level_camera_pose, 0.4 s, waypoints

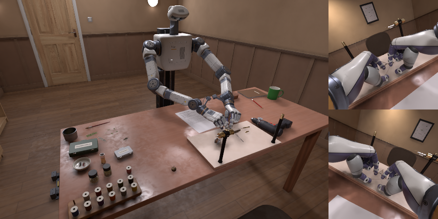R 361 616 923, 55 81 -21, 47 -50 -73, 9, tips 14 29 125, 15 64 126, 6 44 74, -10 41 64, -22 39 59. L 397 613 941, -21 80 -55, -24 51 83, 9, tips 15 -29 124, 16 -64 126, 6 -44 74, -10 -40 64, -21 -39 58. Base. Camera 660, 0 47 88, 100 -1 0
R590654481555581479547450427009t500500500i500500500m500500500r500500500l500500500 L599653485479580445476551583009t500500500i500500500m500500500r500500500l500500500 B500500500

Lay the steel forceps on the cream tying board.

R589654482537592487556466424012t500498500i499503500r500499502l500500501 L599654487486592463479534592012t500501500i499497500r500499501l500500501
